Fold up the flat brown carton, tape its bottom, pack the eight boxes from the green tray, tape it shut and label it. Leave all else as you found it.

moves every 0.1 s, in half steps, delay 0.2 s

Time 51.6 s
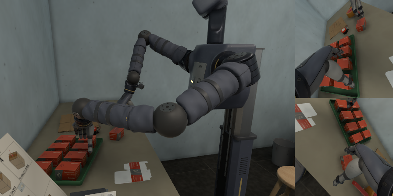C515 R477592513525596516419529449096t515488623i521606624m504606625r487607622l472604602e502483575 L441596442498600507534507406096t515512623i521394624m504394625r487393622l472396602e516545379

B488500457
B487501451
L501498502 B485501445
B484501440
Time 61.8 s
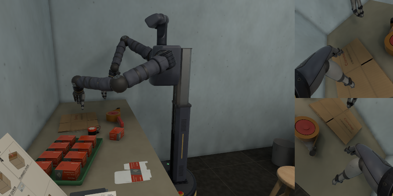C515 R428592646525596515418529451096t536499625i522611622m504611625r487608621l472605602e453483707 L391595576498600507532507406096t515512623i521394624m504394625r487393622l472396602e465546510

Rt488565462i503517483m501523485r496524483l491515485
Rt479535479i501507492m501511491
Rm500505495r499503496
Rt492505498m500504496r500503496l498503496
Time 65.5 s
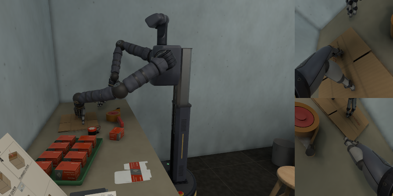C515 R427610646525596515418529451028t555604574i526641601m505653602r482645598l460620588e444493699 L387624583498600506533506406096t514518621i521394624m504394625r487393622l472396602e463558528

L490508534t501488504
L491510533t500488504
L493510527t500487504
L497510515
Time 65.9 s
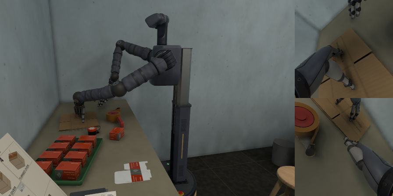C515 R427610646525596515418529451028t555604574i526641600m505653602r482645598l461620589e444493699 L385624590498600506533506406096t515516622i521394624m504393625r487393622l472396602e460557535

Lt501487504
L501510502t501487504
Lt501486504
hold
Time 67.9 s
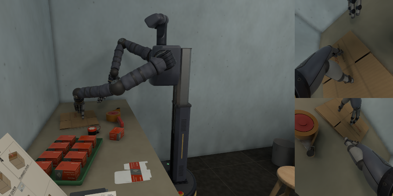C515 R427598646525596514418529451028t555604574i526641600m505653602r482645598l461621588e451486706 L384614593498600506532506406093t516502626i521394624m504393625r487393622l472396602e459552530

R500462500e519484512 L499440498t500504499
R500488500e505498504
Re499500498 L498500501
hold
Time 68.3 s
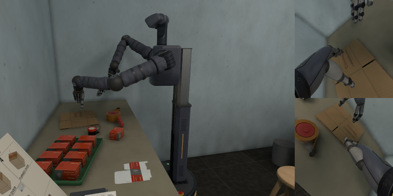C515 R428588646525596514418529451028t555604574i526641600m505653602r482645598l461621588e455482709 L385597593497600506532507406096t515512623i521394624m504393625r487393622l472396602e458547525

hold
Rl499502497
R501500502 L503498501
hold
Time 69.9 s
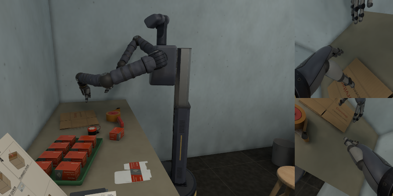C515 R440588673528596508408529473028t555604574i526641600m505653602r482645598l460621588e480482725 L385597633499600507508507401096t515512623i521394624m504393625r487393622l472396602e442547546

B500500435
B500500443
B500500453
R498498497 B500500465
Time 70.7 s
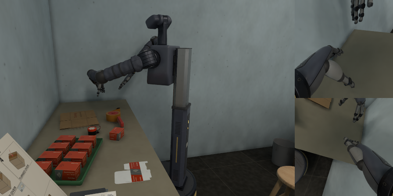C515 R464588700529596499404529501029t555604574i526641600m505653602r482645598l460621588e521482738 L399597678501600507478507403096t515512623i521394624m504393625r487393622l472396602e426546581

B465500501
B454500500
B446500500
B442500499
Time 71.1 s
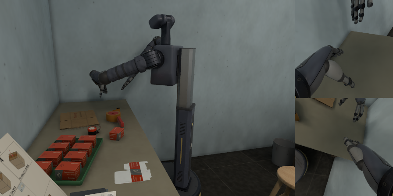C515 R472588696530595499405530501029t555604574i526641600m505653602r482645598l460621588e528482735 L408598673502600507478507403096t515512623i521394624m504393625r487393622l472396602e434547577

Ri500501499 B441500499
B445500499
B452500500
Ri501501498 B462500500
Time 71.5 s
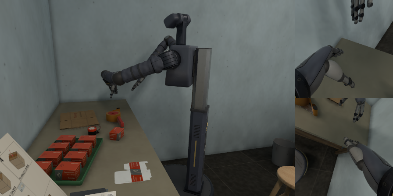C515 R500588684529596499404529501029t555604574i526642599m505653602r482645598l460621588e557482723 L436597661501600507478507403096t515512623i521394624m504393625r487393622l472396602e462547565

B475500500
B489500500
Ri500500499l500502497 B503500507
B514500520
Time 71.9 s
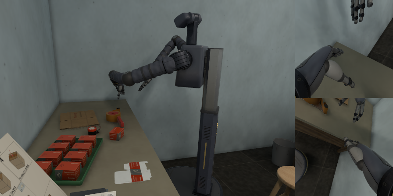C515 R512587679529596500404529502028t555604574i527641601m505653602r482645598l460621587e567482718 L447597656501600507478507403096t515512623i521394624m504393625r487393622l472396602e473547560

R491502501i500501499 L493504500 B524501535
Ri500504495 B532501548
L494502494 B538502558
R496502498 B543503566
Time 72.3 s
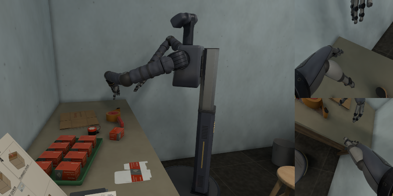C515 R493588675529596502405529492028t555604574i527640601m505653602r482645598l461621588e546482719 L432597646500600507487507401096t515512623i521394624m504393625r487393622l472396602e467547553

Ri500503496 B546503570
R498500497 B546503568
B544503566
B540502559
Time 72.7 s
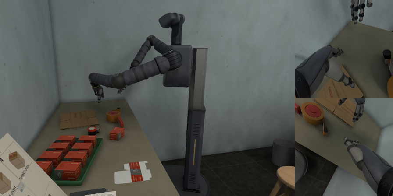C515 R458588659528596508408529472028t555604574i526640601m505653602r482645598l461621588e501482713 L404598618499600507508507401096t515512623i521394624m504393625r487393622l472396602e459547535

B533502549
R504498502 B525501538
B515501523
L505496504
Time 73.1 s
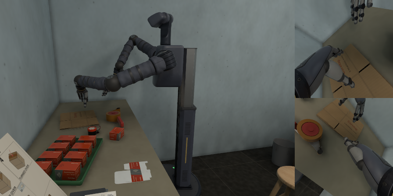C515 R436588644527596512414530459028t555604574i526640601m505653602r482645598l461621588e473482705 L388598595498600507523507403096t515512623i521394624m504393625r487393622l472396602e456547523

R507498505 L506496506
L506494506
L501498502
hold
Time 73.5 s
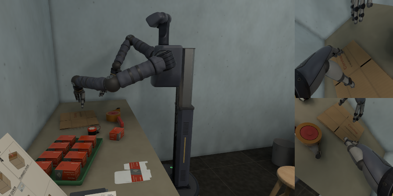C515 R434588642526596513414529457028t555604574i526640601m505653602r482645598l461621588e466482702 L387597593498600507525507403096t515512623i521394624m504393625r487393622l472396602e455547519

hold
hold
hold
hold
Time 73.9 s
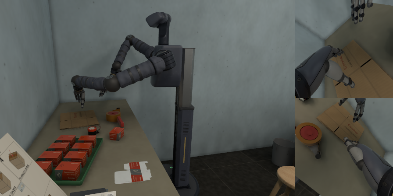C515 R433588642526596513414529457028t555604574i526640601m505653602r482645598l461621587e466482702 L386597592498600507525507403096t515512623i521394624m504393625r487393622l472396602e455547519

hold
hold
R499498505
R495494519504500502500
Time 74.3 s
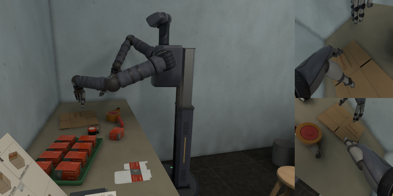C515 R433588642526596513414529457028t555604574i526640601m505653602r482645598l461621587e466482702 L386597592498600507525507403096t515512623i521394624m504393625r487393622l472396602e455547519

R491490536507502505500
R488486551509504507500e531496528
R487480565510504506500e542500540
R490478578513502506500e551500544
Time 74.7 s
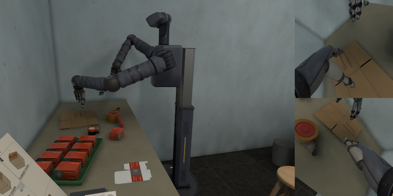C515 R431586649523596517413528460028t555604574i526641601m505653602r482645598l461622587e470481706 L386597592498600507525507403096t515512623i521394624m504393625r487393622l472396602e455547519

R496476588515502505500e560502546
R503478593515502505500e568508548
R511480593514502504500e574518552
R520486590513500499500e573532550
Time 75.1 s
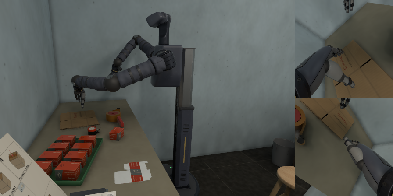C515 R430581666520595524411528464028t555604574i526641601m505653602r482645598l461622587e479481714 L386597592498600507525507403096t515512623i521394624m504393625r487393622l472396602e455547519

R527494582510496494500l499502497e573544550
R532504567507494491500e571558546
R536514550502494492500e567570540
R532524535498496492500e556584532
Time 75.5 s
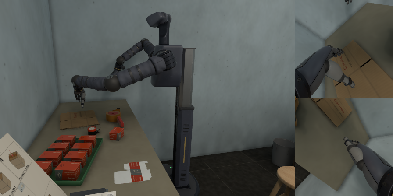C515 R434579685521593532412532465028t555604574i526641601m505653602r482645598l460622587e496488726 L386597592498600507525507403096t515512623i521394624m504393625r487393622l472396602e455547519

R520534518493500495500e545596525
R509544504489506497500e531606514
R501550486488510495500e516614507
R491550466486510496500e496616493 Le500500500
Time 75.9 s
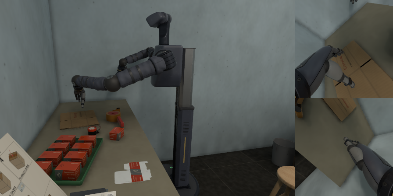C515 R440587691525593526413534463028t555604574i526641601m505653602r482645598l460621587e511513734 L387597592498600507525507403096t515512623i521394624m504393625r487393622l472396602e455547519

R483548447486506496500e481612483
R476542431489500497500e467602475
R474536420490494499500e455592466
R471524415491490501500e450576462
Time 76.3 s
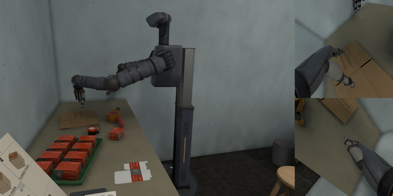C515 R437598680529594516413533463028t555604574i526641601m505653602r482645598l460622587e507537730 L387597592498600507525507403096t515512623i521394624m504393625r487393622l472396602e455547519

R473516414494490501500e445564458
R474508416497488502500e443552457
R477502421498488501500e444540459
R479498429499488503500e449530460
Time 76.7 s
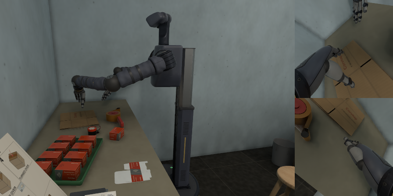C515 R431602663528595513416531456028t555604574i526641601m505653602r482645598l460622587e498550724 L386597592498600507525507403096t515512623i521394624m504393625r487393622l472396602e455547519

R484496440499488503500e456520465
R488494451499490503500e466512474
R490494467501494502500
R495496480501496502500
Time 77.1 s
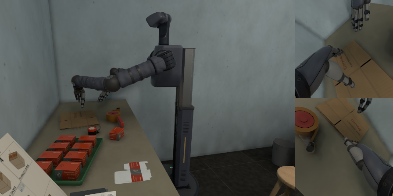C515 R427601648526595515420530448028t555604574i526641600m505653602r482645598l460622587e487557715 L386597592498600507525507403096t515512623i521394624m504393625r487393622l472396602e455547519

hold
R501500497
R500500500
hold
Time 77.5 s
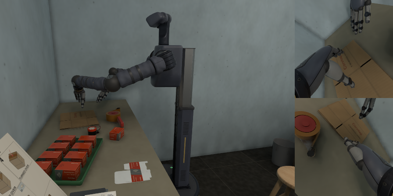C515 R426601645524596516421529446028t555604574i526641600m505653602r482645598l460622587e483558712 L386597592498600507525507403096t515512623i521394624m504393625r487393622l472396602e455547519

hold
R500512500 L499514498500498500500
R499528498 L500534496500496500500
R496536498 L500544496500494500500
R496538498 L499546494500492500500
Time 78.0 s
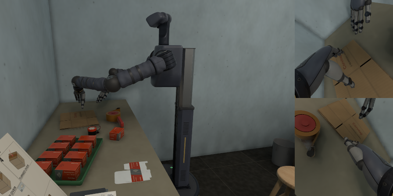C515 R426604644524596516421529446028t555604574i526641600m505653602r482645598l460622587e483559711 L386601592498600507527507404096t515512623i521394624m504393625r487393622l472396602e455548520

R496538498 L499546494500492500500
R498538497 L499546494500494500500
R498538497 L499546494500494500500
R496538498 L499546494500494500500
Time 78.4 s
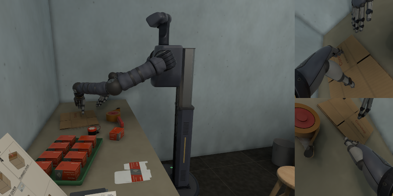C515 R425612644524596516421529446028t555604574i526641600m505653602r482645598l460622587e484562710 L386611591498600506532507405096t515512623i521394624m504393625r487393622l472396602e457553521

R496536498 L500546496500494500500
R496536498l500501498 L497544495500492500500
R499526498 L500532496
Rl500502497
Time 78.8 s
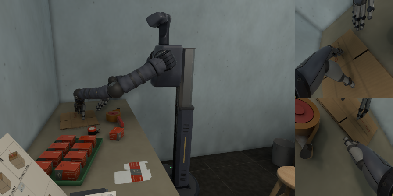C515 R424620643524596516421529446028t555604574i526641600m505653602r482645598l460622587e485565708 L386621589498600506537507407096t515512623i521394624m504393625r487393622l472396602e459558524

R500500500l500502497 L500502500
L500500500
R500500500500502500500
L500504500
L500510500
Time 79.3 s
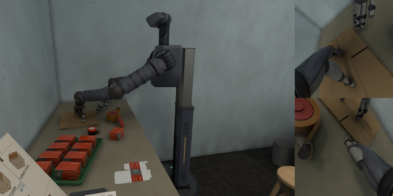C515 R424622643524596516421529446028t555604574i526641600m505653602r482645598l461621588e485566708 L386623589498600506537507407096t515512623i521394624m504393625r487393622l472396602e459558524

L500514500
L500518500
L501522497
L501526497
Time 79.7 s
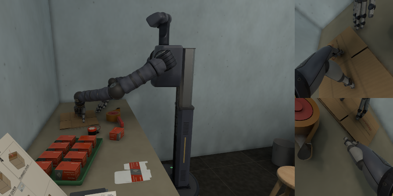C515 R424622643524596516420529447028t555604574i526641600m505653602r482645598l461621588e485566707 L385624590498600506537506407096t515514622i521394624m504394625r487393622l472396602e459558526

L502532496t500496501
L502534496t500495502
Lt500494502
Lt500492503m499498501
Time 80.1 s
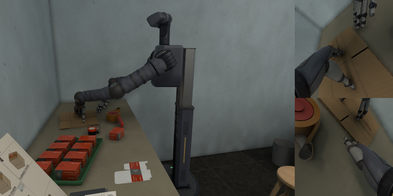C515 R425621643524596516420529447028t555604574i526641600m505653602r482645598l461621588e485566707 L385624590497600506537507408096t515517621i521394624m504395625r487393622l472396602e459558527

Lt500491503
L503534494m499497501
Lt500490503
R490508499 L501536495t500490503m499497501
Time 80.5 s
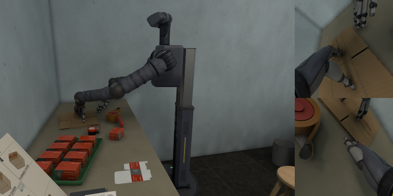C515 R425621643524596516420529447028t555604574i526641600m505653602r482645598l461621587e485566707 L385624590497600506537507408096t515516622i521394624m504395625r487393622l472396602e459559527

R484518496i500500499 L502538496t500489503
R480518493 L502538496
R479510492i500500499 Lt500488504m499497501
R479504492i501504495 Lt500487504
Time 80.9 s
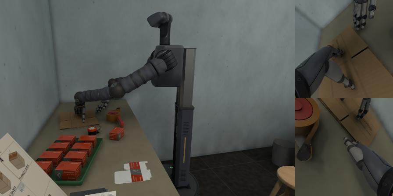C515 R423624642524596516420529447028t555604574i526639602m505653602r482645598l461621587e484567706 L385624590496600506537507408096t515516622i521394624m505395625r487393622l472396602e459559527

R481502491 Lt500486504m498496501
R484504493
Lt500486504m498496500
R489504497499498498500m500504495r500502498
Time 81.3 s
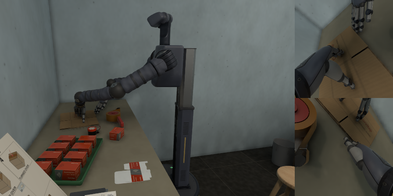C515 R421623641524596516420529447026t555604574i526640601m504650605r482643599l461621587e483568704 L385624590496600506537507408096t515514622i521394624m504394626r487393622l472396602e459559527

Rm500505495 Lt500486504
Rr500503497 Lt501485504
R486504496m501506493r501503496
R485504495r501503496 Lm499498500
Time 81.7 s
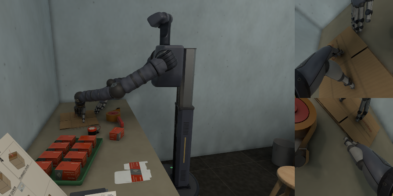C515 R421623641524596516420529447027t555604574i526640601m504651606r482643599l461622587e483568704 L385624590496600506537507408096t515514622i521394624m503393625r487393622l472396602e459559527

R485496495m501506492 Lt501485504m500499500
R487484494m501506493
R486474492m501507491 Lt501484504
R484468493m501508490 Lm501500501
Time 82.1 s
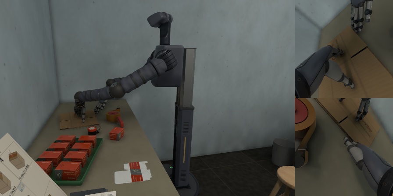C515 R420622641525596516420530447027t555604574i527640601m504650605r482644598l461622587e482567703 L385624590497600505538506408096t515514622i521394624m503392625r487393622l472396602e459558527

R481466491 Lt501483504
R477462488r500501500l499502497
R472460484r500499502 Lm501501501
R472466484m500499501 Lt500483504m501502501
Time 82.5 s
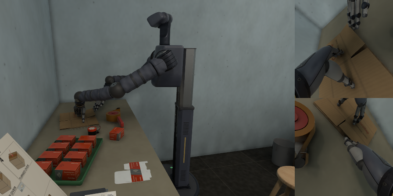C515 R418614639524596516421529447030t555604574i527641601m505656598r483647595l461622587e479566703 L385624590497600505538506408096t515513623i521394624m503391625r487393622l472396602e459558527

R477478488500500500500m500496505r499499501
Rm500496505 Lm502503501
R508502509 Lt500482504
R529502525 Lm502504501
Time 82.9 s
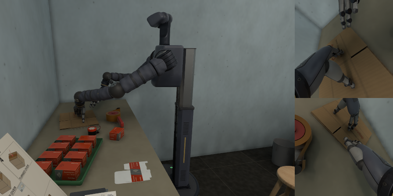C515 R415609636524596516421529446029t555604574i527641601m505654600r482645597l460622587e475564700 L385624590497600505538506408096t516514623i521394624m503392625r487393622l472396602e459558527

R533516529
R526538524 Lm502504502
R515550517498500501500 Lt499481505m502505502
R505552513497500502500
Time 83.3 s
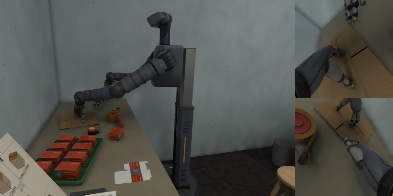C515 R422612642524596516421528446028t555604574i527641601m505654601r482645597l460622587e482564707 L385624590497600505538506408096t516514623i521394624m503392625r487393622l472396602e459558527

R498548513496500505500 Lm502506502
R493544511495500507500 Lt499481505
R491530508497500506500 Lt499480505
R492514502 Lm502507502
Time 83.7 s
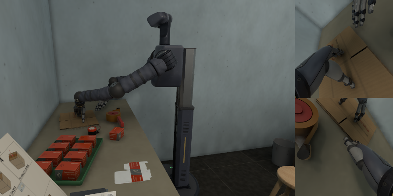C515 R423621644520597514420524446028t555604574i527641601m505654601r482645597l460622587e486565708 L385624590497600505538506408096t516513623i521394624m504392625r487393622l472396602e459558527

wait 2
Lm502508502
hold
R494506501 Lm502509502
R491508501
R488508500 Lt499480504
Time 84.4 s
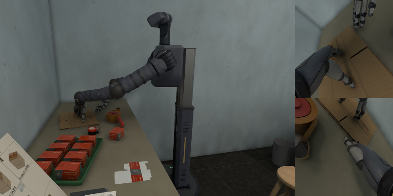C515 R422623644518598513419522445028t555604574i527641601m505654601r482645597l460622587e488566709 L385624590497600505538506408096t515513623i521394624m504392625r487393622l472396602e459558527

Lm503510502
hold
Lt499479504
Lm502510501
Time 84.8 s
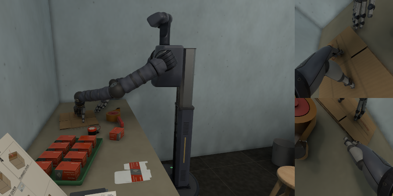C515 R422624644518598513419522446028t555604574i527641600m505654601r482645597l460622587e488566708 L385624590497600505538506408096t515513623i521394624m504392625r487393622l472396602e459558527

R492504498501500497500 Lm502511501
R487504489506498490500 Lt499478504
R482504485506496487500
R478504485 Lt499477505
R481504491 Lm502510502
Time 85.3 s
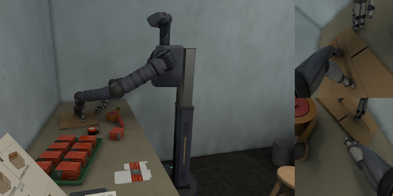C515 R421624644521597515420526445028t555604574i527641600m505654601r482645597l460622587e486567706 L385624590497600505538506408096t515514622i521394624m504393625r487393622l472396602e459558527

R487502494m499500500 Lt499476505
Rm499503497r501501498
Rl500501499 Lm502511503
Rr501502497 Lt500476505
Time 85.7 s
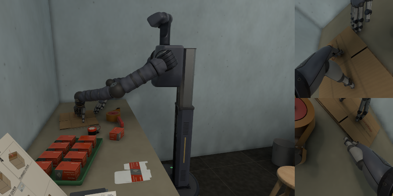C515 R419624642524596516421529445027t555604574i527641600m505650605r482643599l460622586e482568703 L385624590497600505538506408096t515513623i521394624m504393625r487393622l472396602e459558527

R489506497r500503497l500501498 L505540497
R484504493m500505495l500502497
R482500492m500506494r500503497l500501498
R483490494m500506494r500504496
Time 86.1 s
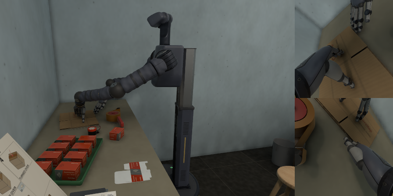C515 R419624641523596516421528445027t555604574i527641600m504650606r482643599l460622586e482568703 L385624590496600505538506408096t515513623i521394624m504393625r487393622l472396602e459558527

R484480493r500505495 Lt500476505
R483472491m500507492e485486502
R482466490
R479462487m501507491r501505494
